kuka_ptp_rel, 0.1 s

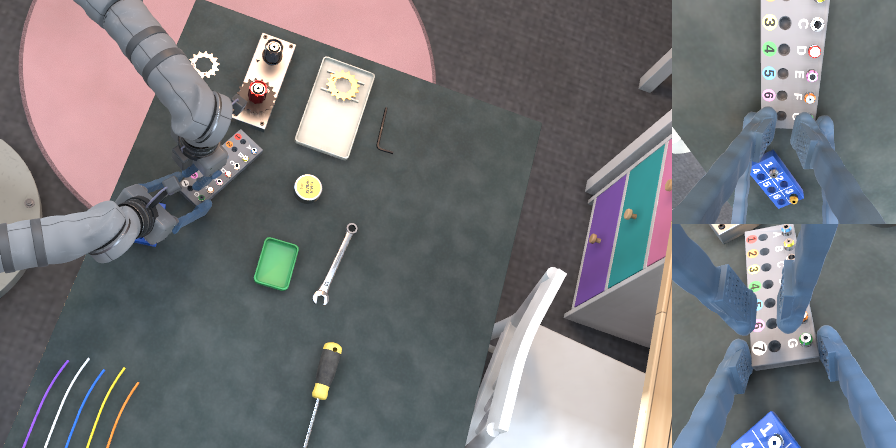R joints 46 9 -53 59 86 -56 -31, 656 83 23, 26 69 -67, 94 -35 0, 59. L joints 59 7 -48 52 83 -119 -46, 660 106 67, 0 0 -100, 89 -46 -1, 15. Camera 875 -466 1576, 3 37 -93, 91 37 18

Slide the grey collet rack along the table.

R: PTP_REL {A1 -0.56, A2 0.75, A3 -0.41, A4 1.98, A5 -1.18, A6 0.01, A7 1.51}
R: GRIP(99.0)
L: PTP_REL {A1 -0.22, A2 -0.25, A3 -0.19, A4 -0.20, A5 -0.42, A6 0.54, A7 -0.14}
